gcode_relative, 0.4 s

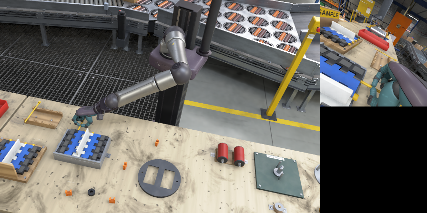R 622 -226 41, 26 -18 -95, 27 -93 25, 0, tips 18 36 106, 19 52 108, 6 45 66, -10 41 59, -22 40 53. Base. Camera 1389 470 1163, -68 -25 -68, -44 89 11

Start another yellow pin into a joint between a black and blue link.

G91 G1 X3.6 Y1.0 Z-0.6 A0.0 B0.0 C0.0 S0.6
